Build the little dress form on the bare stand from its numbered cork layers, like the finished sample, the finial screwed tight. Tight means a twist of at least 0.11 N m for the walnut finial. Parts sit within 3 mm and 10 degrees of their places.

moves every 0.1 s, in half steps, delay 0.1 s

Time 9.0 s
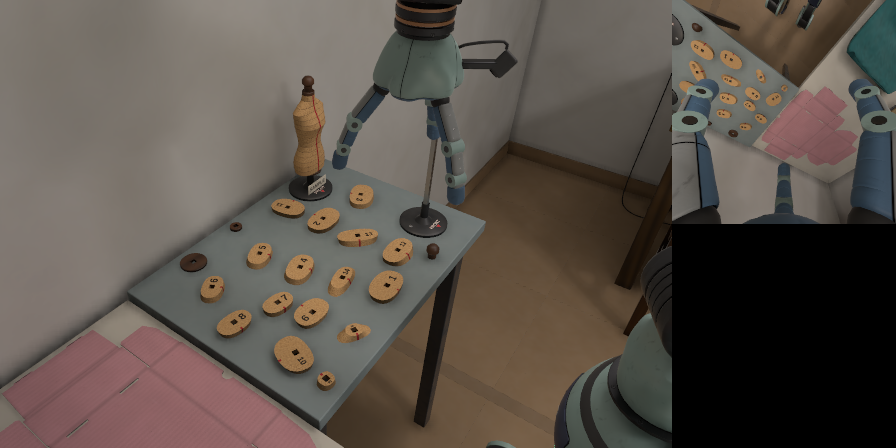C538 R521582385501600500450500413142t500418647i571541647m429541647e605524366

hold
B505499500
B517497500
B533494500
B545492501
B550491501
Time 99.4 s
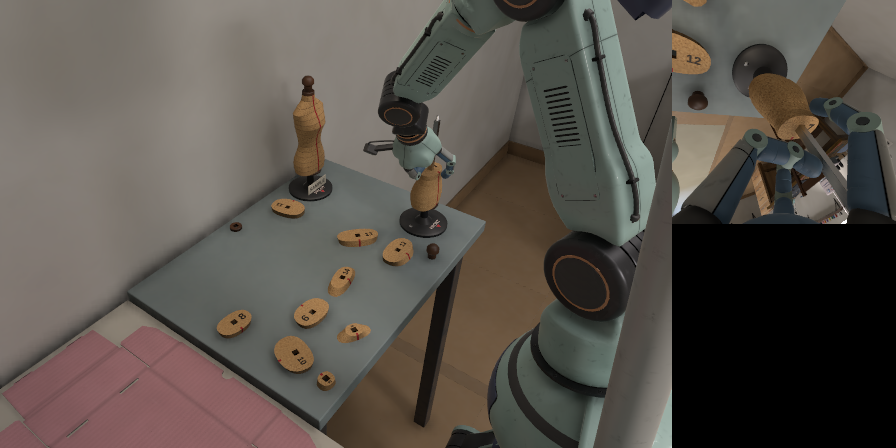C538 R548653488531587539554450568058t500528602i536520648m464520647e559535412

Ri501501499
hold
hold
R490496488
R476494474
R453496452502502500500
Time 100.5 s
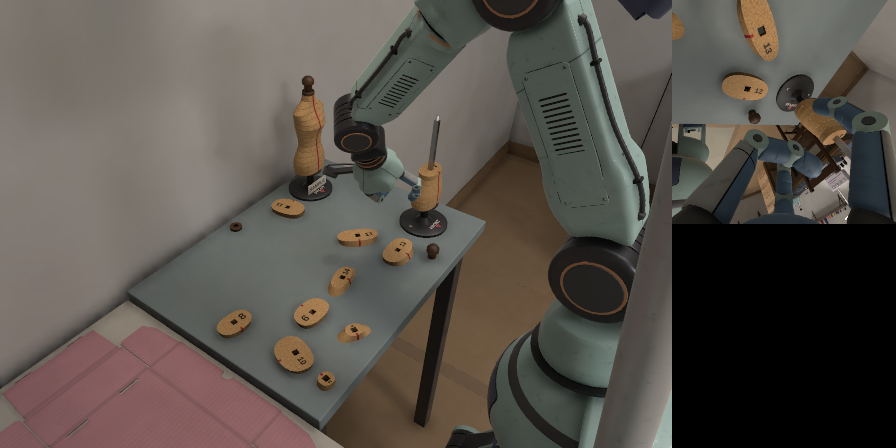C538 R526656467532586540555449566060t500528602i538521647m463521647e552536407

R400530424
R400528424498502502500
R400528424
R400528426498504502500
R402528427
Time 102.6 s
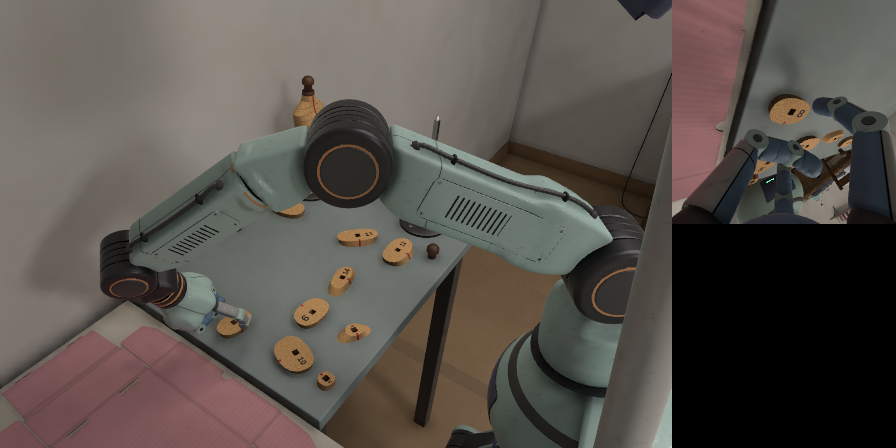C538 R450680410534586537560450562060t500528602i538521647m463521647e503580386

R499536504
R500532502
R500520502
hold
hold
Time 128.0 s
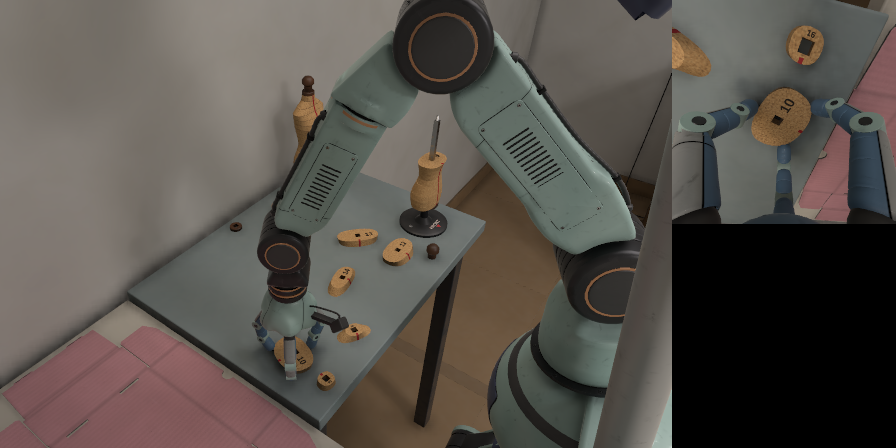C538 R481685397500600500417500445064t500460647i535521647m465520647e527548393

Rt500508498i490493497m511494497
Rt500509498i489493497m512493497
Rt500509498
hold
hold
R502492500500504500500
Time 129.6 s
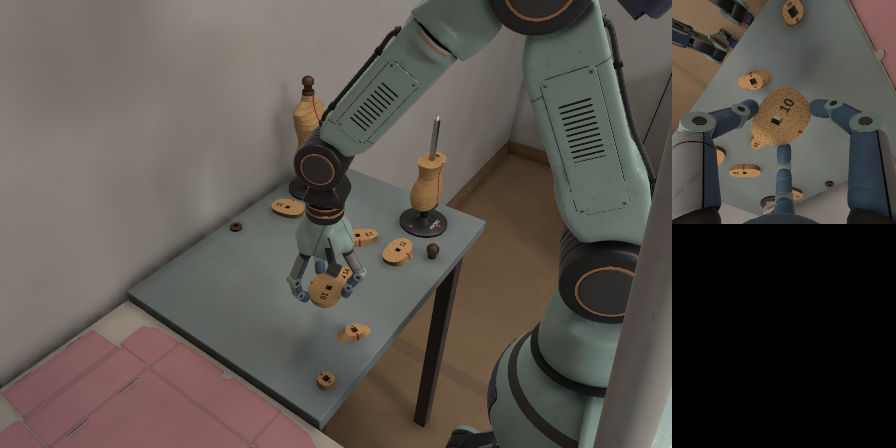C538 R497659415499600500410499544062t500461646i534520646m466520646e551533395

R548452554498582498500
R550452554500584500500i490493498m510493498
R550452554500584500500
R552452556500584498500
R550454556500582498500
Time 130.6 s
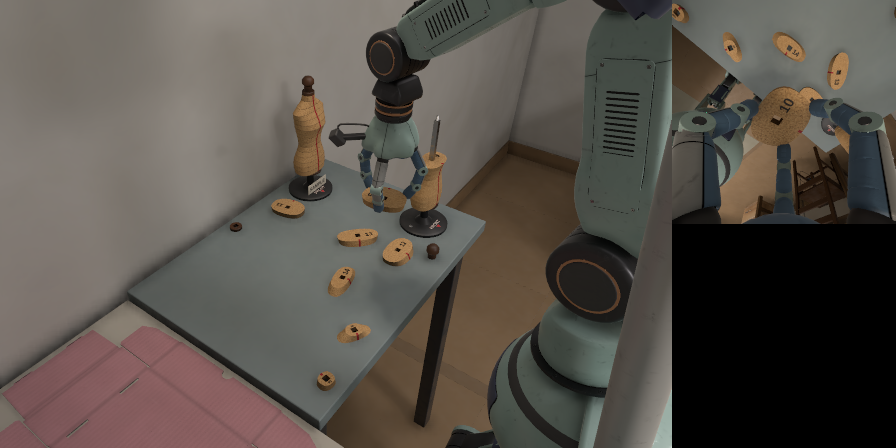C538 R524633445499600499546501589062t500461646i534519646m466519647e573525389

R548456556500582498500
R550454556500584498500
R550456556500582498500
R550458558500584498500m509492497
R550460558500582498500
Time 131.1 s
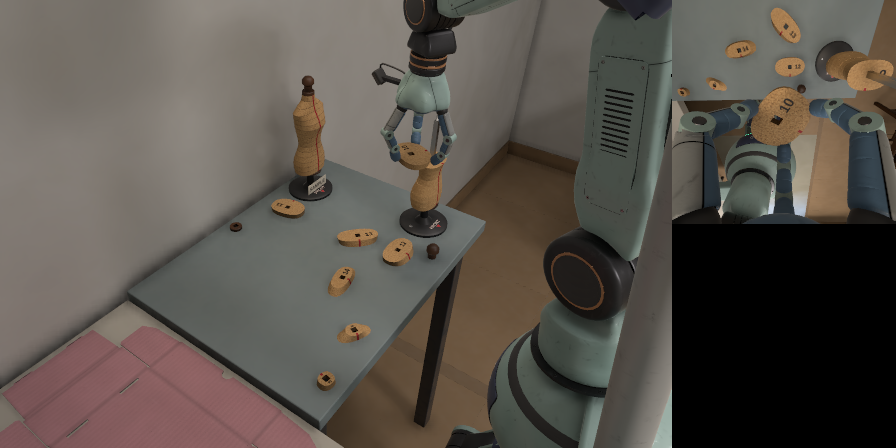C538 R538621461499600500595501530062t500461646i534519646m466519647e575525388

R549464562500584498500
R549470564500582498500
R545480561500576498500
R538488554500564498500
R528494543500546498500
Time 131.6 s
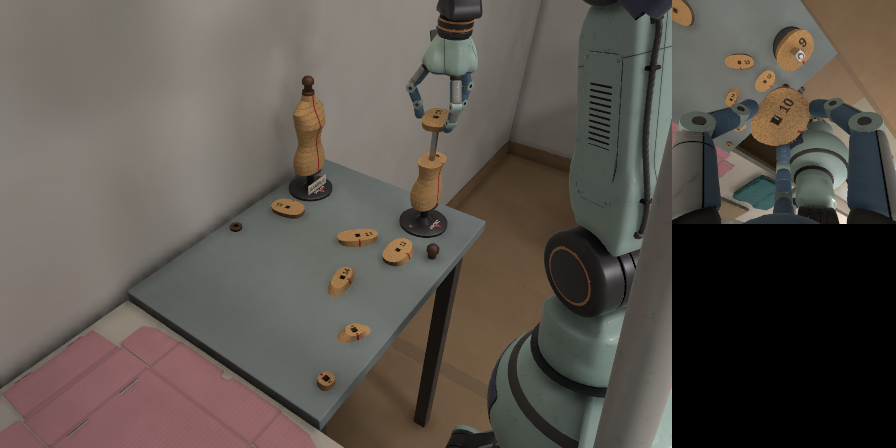C538 R551613477499600499590500456062t500460646i534519646m466519647e574526395

R516500527502528498500
R506500511502512500500
R502500502i491492498
hold
R500500500500500498500
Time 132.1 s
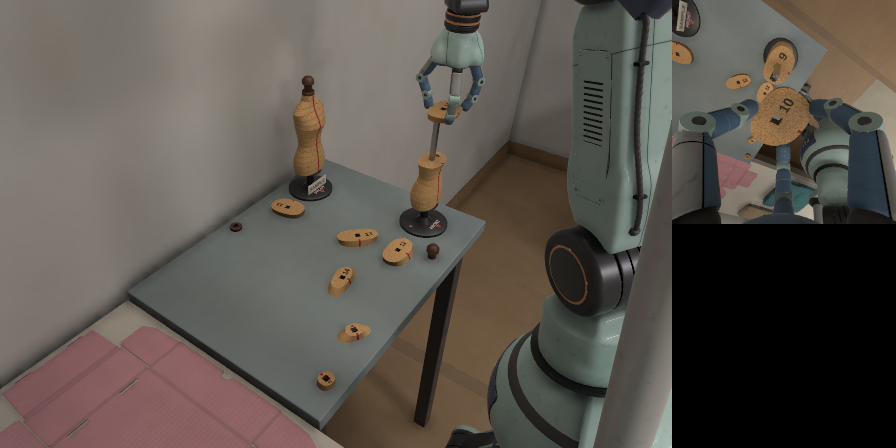C538 R554612482499600500580500440062t500460646i534519646m466519646e573527400

hold
hold
R499504518
R499508534
R499516544
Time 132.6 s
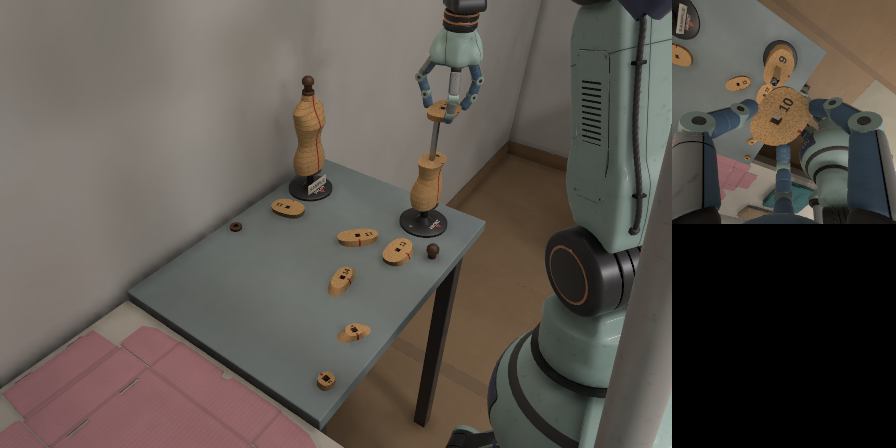C538 R554613485500600500580500440062t500460647i534519646m466519646e573528401

R500520540500498502500
R500524524
R501526506
R500526500
R498530500
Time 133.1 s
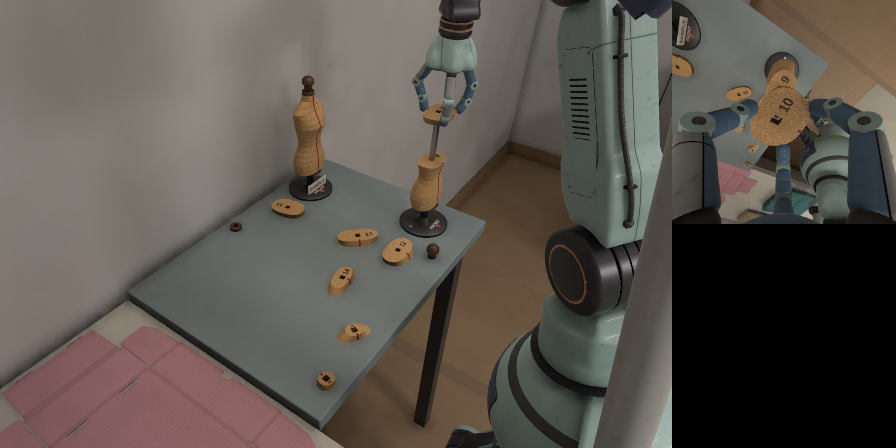C538 R554619492499600500581500441062t500460647i534518646m466519646e571530410

R498550500
R500568500
R500576502
R498574502
R498556500
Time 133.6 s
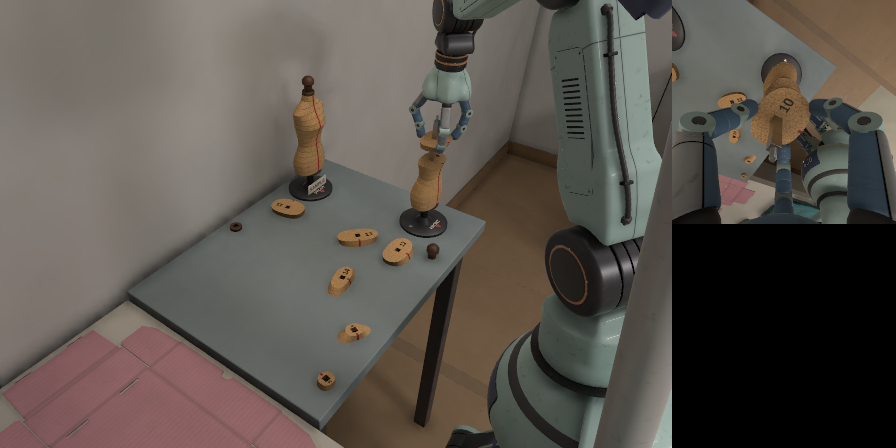C538 R554635492499600499581500441062t500460646i534519647m466519646e570533415

R500536500
R500516500
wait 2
Rt500508498i493494498m507495498
Rt500503500i498498500m502498500
Rt500499500i501501500m499500500
Rt500497500i503502500m497501500
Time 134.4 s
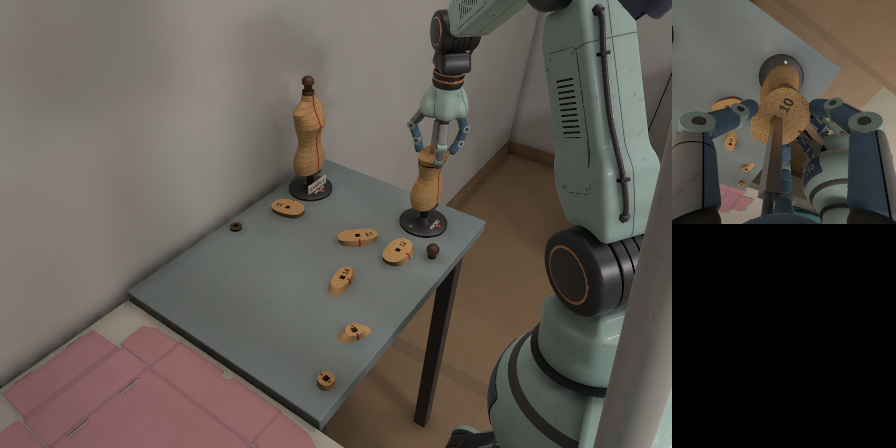C538 R554642491499600500581500441063t500460647i535519647m465519647e569534418

Rt500495500i504502500m496502500
Rt500494500i506503500m495503500
Rt500496500i504502500
Rm498502500
Ri500501500
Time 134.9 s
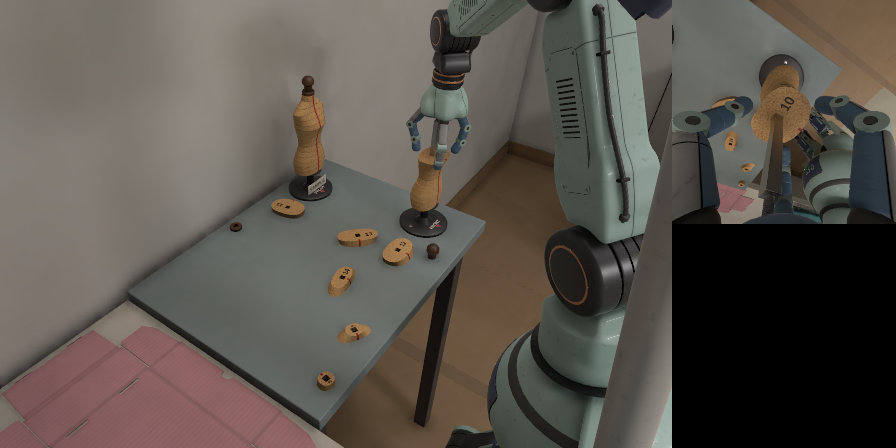C538 R554642491499600500581500441076t500454647i540523647m460523647e569534418

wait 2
R491488507500492498500t500497500i503502500m497502500
R478476513502482498500
R449470519500466498500t500497500
R420472522498450498500
R396496519498442498500
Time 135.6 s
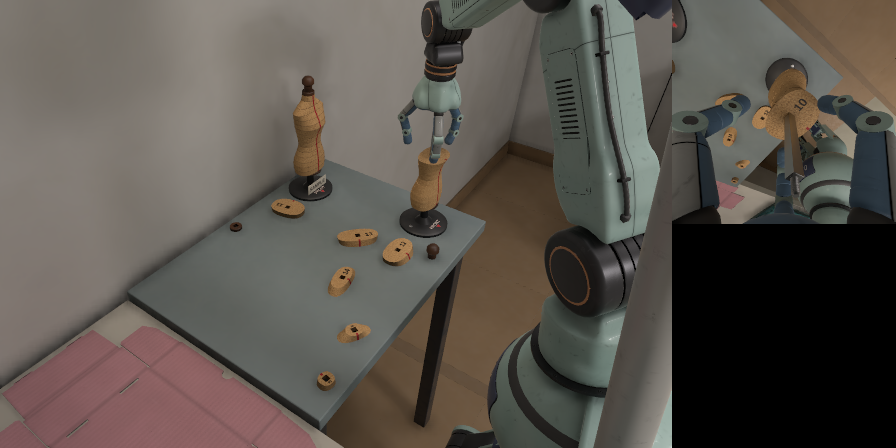C538 R548637494501600500588500453082t500451647i542525647m458524647e567535418

R385522511500438498500
R389546499500436500500
R392560492500436500500
R397568486500438500500
R397570482500438502500
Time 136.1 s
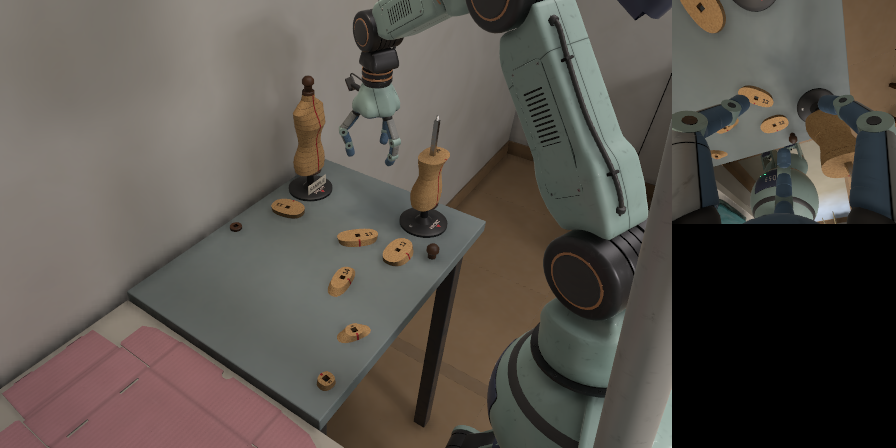C538 R519645496503600500599497510083t500450647i543525647m457525647e554544426

R397570482500436502500
R397570486500432500500
R400570503500432502500
R404572520499434504500
R415572538499442504500
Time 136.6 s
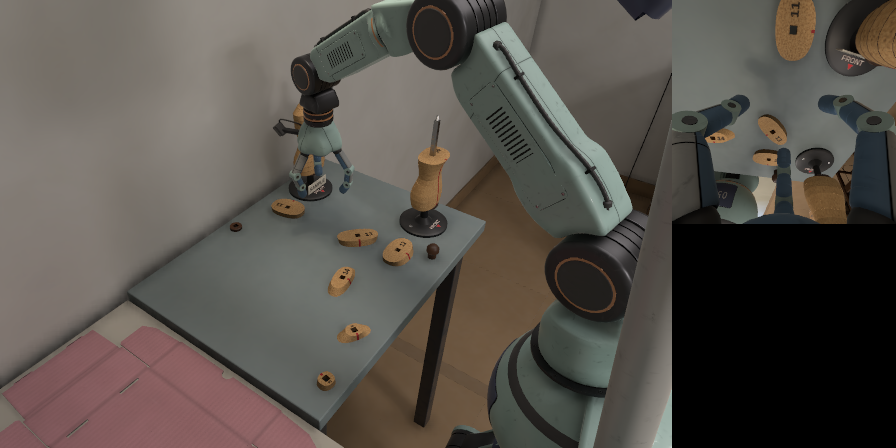C538 R491663492503600501575497566083t500450647i543525647m457525647e538559433

R432564548499452504500
R455548542499468504500
R477530531500482502500
R491514517500492502500
hold
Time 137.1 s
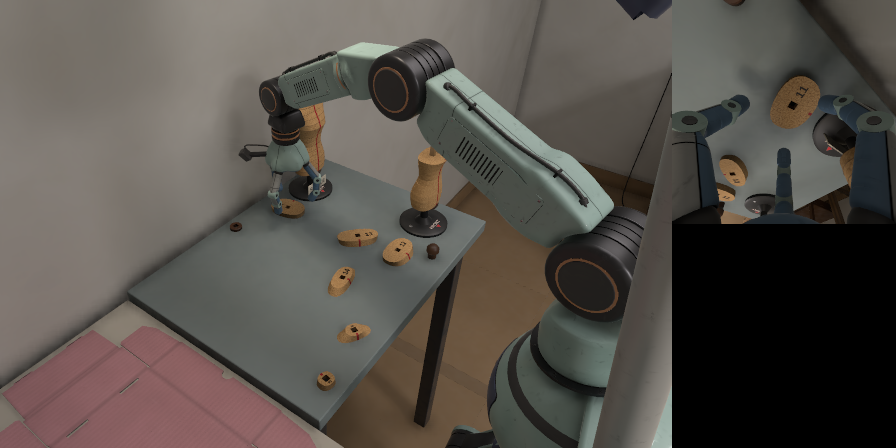C538 R475678502501600500544499590083t500450647i543525647m457525647e528582442

hold
hold
R501508506
R500514514
R500522516500498502500
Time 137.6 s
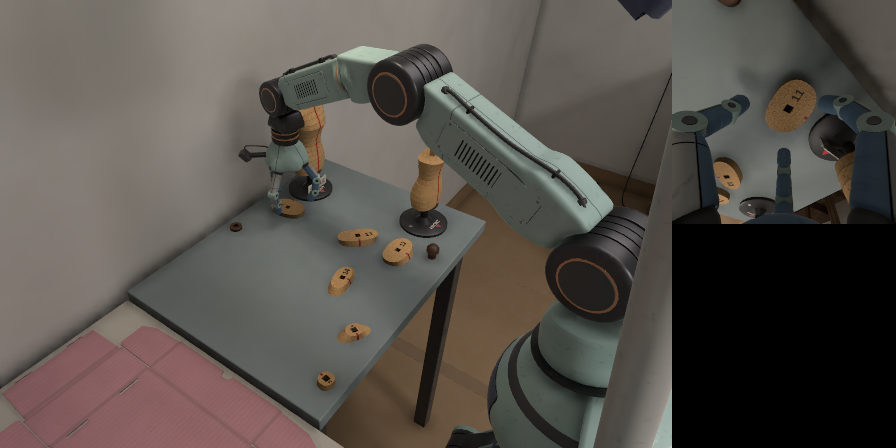C538 R475679503500600500543500590083t500450647i543525647m457525647e528584442

R500526512
R501526508
R499520504
R500512502
hold
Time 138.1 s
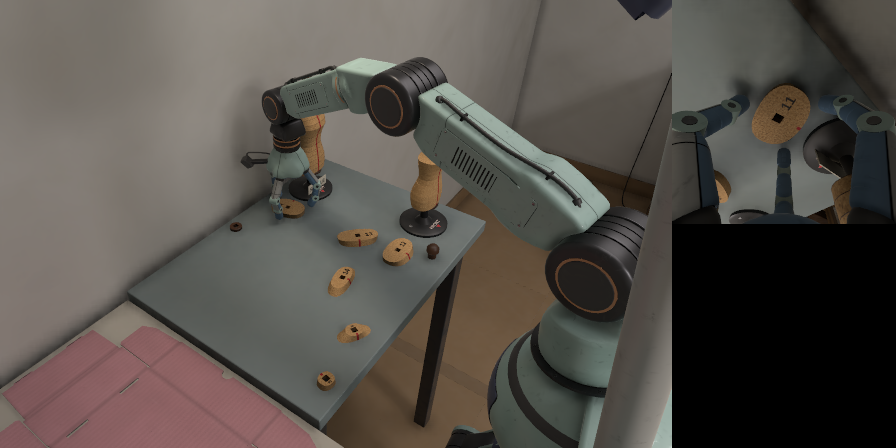C538 R475685506500600500543500590083t500450647i543525647m457525647e528589445

hold
hold
Rt500505500i496497500m504498500
hold
Rt500505500i496497500m504498500
Rt500505500i496498500m504497500
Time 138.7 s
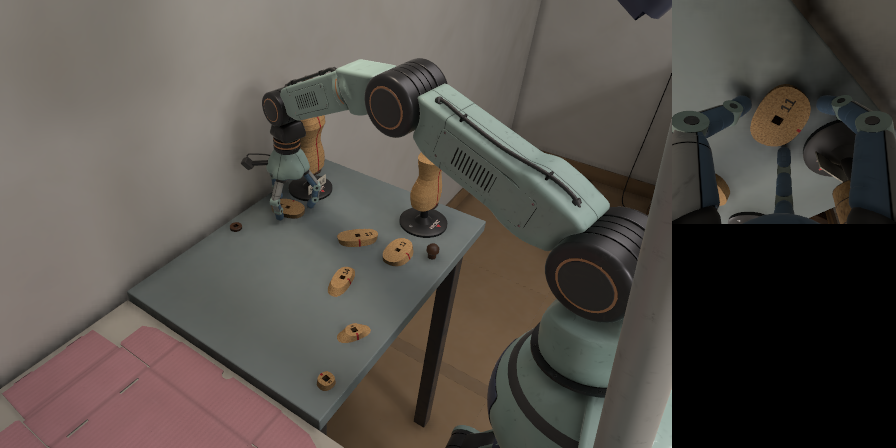C538 R475686506499600500543500590077t500454647i540523647m460523647e528590445

Rt500505500i495498500m504497500
Rt500505500i495498500m504497500
Rt500505500i495497500m505498500
Rt500505500i496497500m505498500
Rt500502500i498498500m502499500
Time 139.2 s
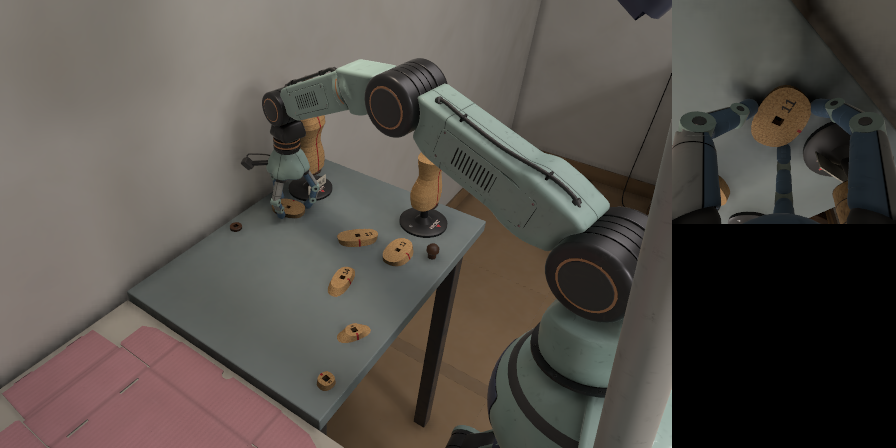C538 R475686506499600500543500590064t500460647i535521647m465520647e528590445

Rt500505498i494496498m506496498
Rt500508498i489493497m510493497
Rt500509498i488493497m511493497
hold
Rt500509498
hold
Ri490493497
hold
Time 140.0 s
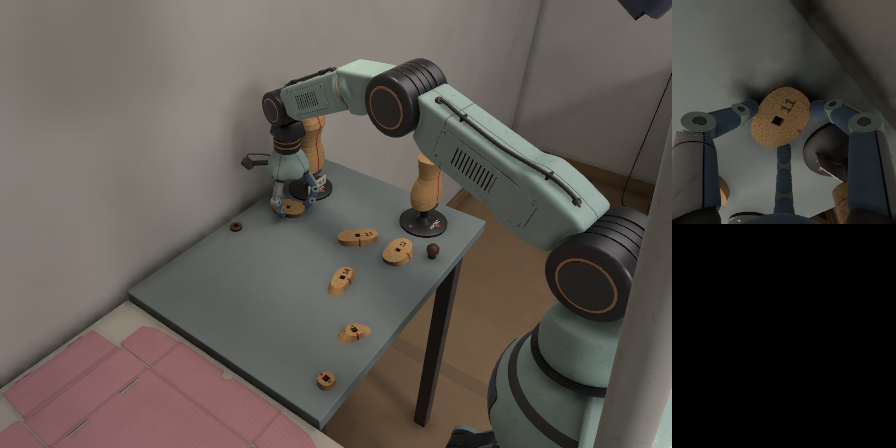C538 R475686506499600500543500590061t500461646i533520647m466519646e528590445

R500494498
R501486496502502498500
R504468486502508498500
R510448471502518498500
R525430457502530498500
R541414445502542498500
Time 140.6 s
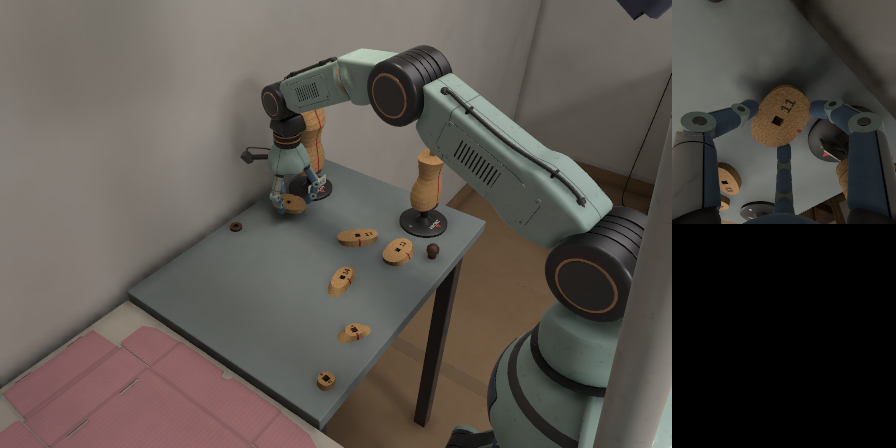C538 R476679503500600502549498587061t500461646i533520646m466519646e529581442

R555408446500550498500m509493497
R568408454500556498500
R578410465498560498500
R583412474498560500500
R588414481498562500500
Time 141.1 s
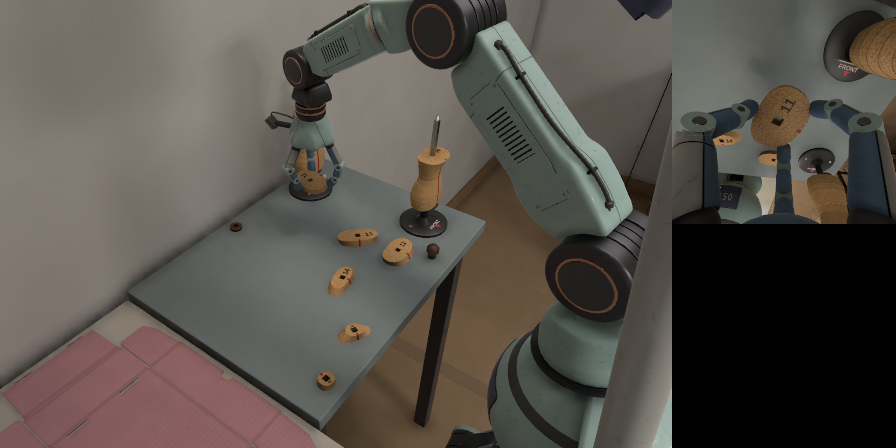C538 R491655490502600503583497555061t500461646i533520646m466519646e541554429

R589414485498564500500
R589414487498564502500i491492498m509493498
R589414487496564501500
R591412487498564500500
R589418487498564500500
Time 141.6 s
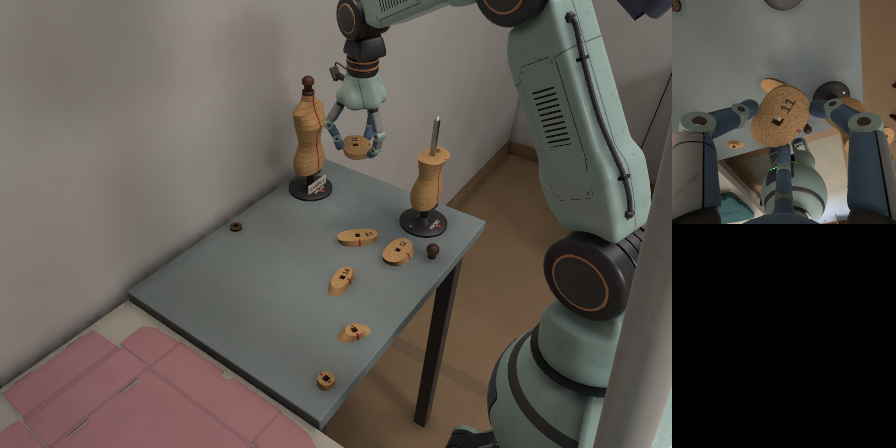C538 R516631486501600501600499499061t500461646i533520647m466519646e558537416

R592426492498562500500
R593440500498558500500
R580460504500548500500
R558480505500534500500
R532492505500518500500
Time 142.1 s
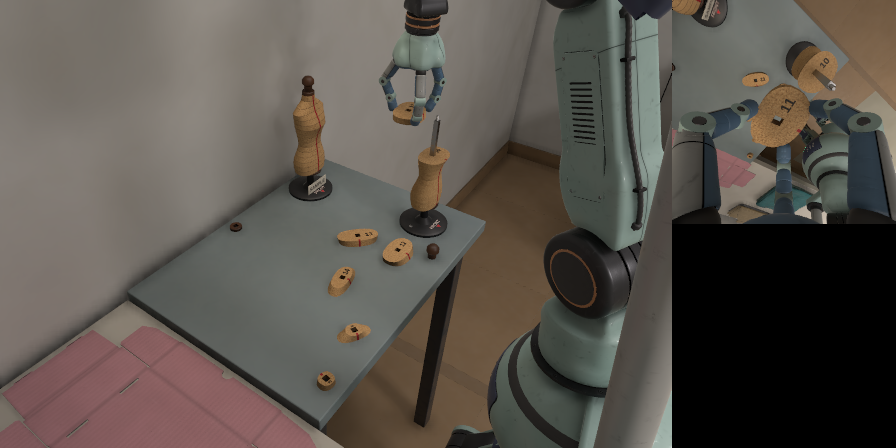C538 R539614485499600500585501447061t500461646i533519647m466519646e569529405

R512498504
hold
R500500500500500498500
hold
hold
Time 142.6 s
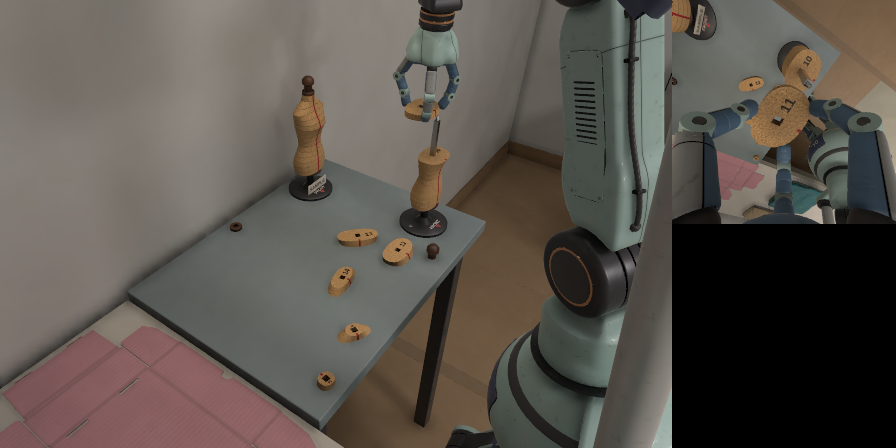C538 R543613485500600500580501440061t500461646i533519647m466519646e570529404

R515504510
R531506521
R544510527498502500500i491492497m508492498
R546514529
R533520521
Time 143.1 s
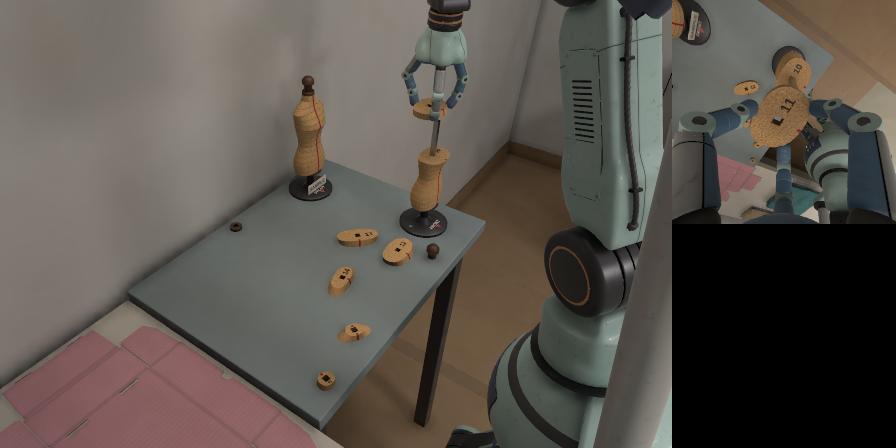C538 R549614489500600500580500440061t500461646i533519647m466519646e571530407

R515526508
R502526500
R500530500
R500542500
R500556500
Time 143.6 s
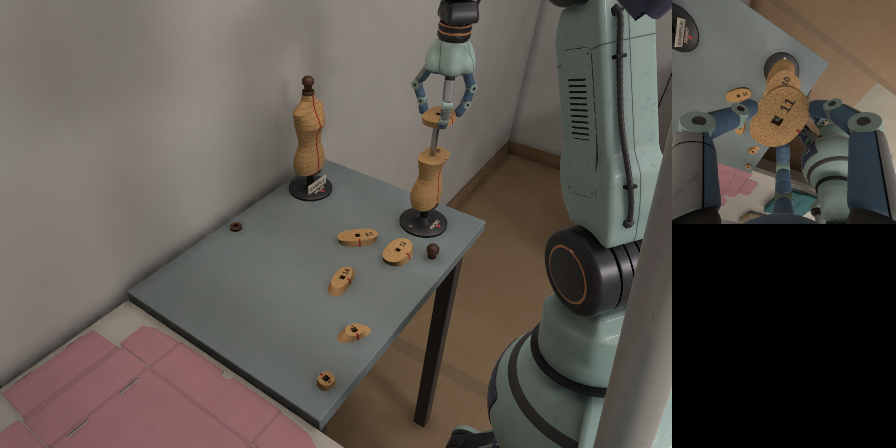C538 R554621492500600500580500440061t500460646i533519646m466518646e571531411

R500570500
R500574500
R500558500
R500536500
R500516500
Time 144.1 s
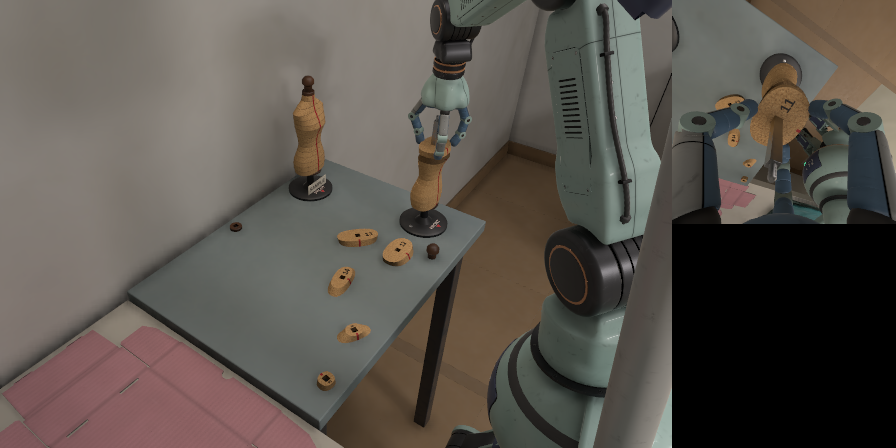C538 R554638492500600499580499440061t500460646i533519646m466518646e569534417

hold
Rt500510498i492491498
hold
Rt500508498i494493498m507495498
Rt500503500i498498500m502498500
Rt500499500i501501500m499501500
Rt500497500i503502500m497502500
Rt500495500i504503500m495502500
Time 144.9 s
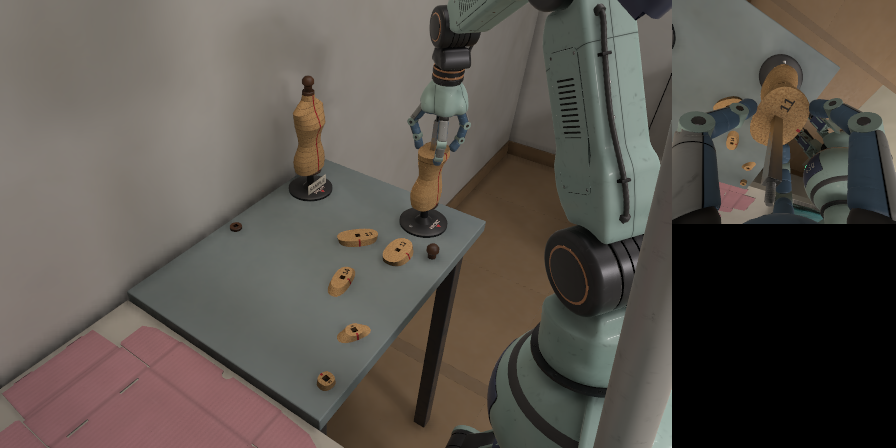C538 R554640492500600500580500440064t500459647i534520647m465519647e569534417

Rt500493500i508504500m493504500
Rt500495500i506503500m495504500
Rt500498500
hold
hold
R495488491
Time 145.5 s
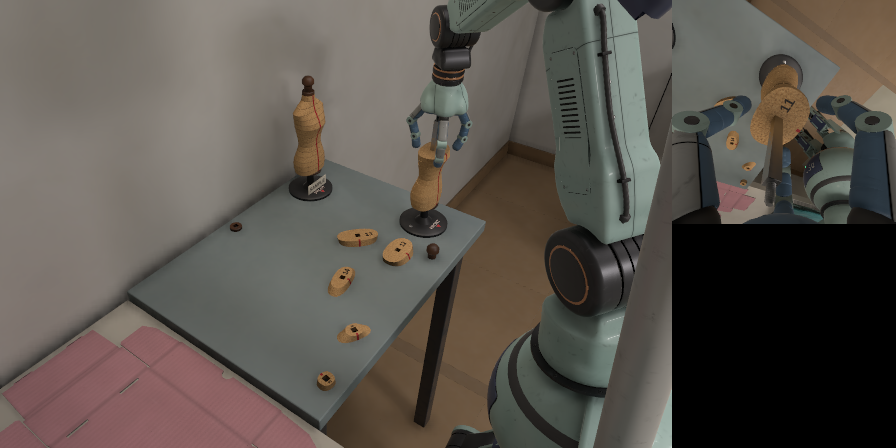C538 R554640492500600500580500440079t500452647i541524647m459523646e569534417

R489476478498502498500
R478470448499504496500
R463476422497502495500
R449500407
R438532412496496497500
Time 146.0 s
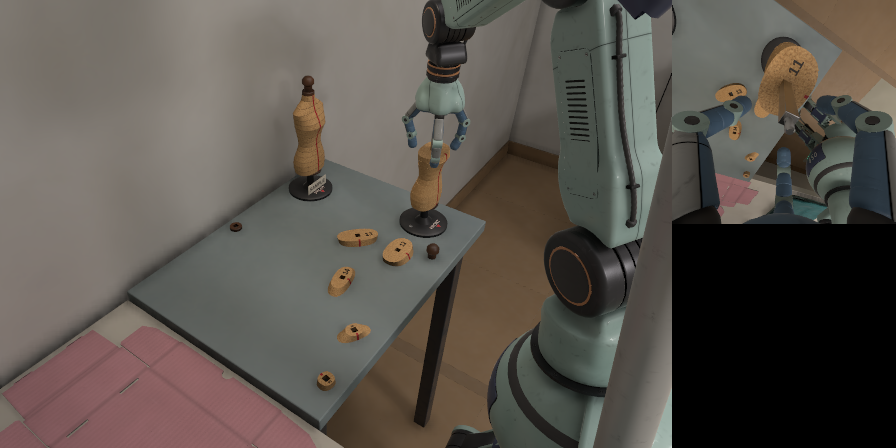C538 R549635481503600499579497439079t500452647i541524647m458524646e569530408

R437566436496492497500
R439594462496490499500
R448612484498490502500
R462614496501492504500
R481612503503498507500
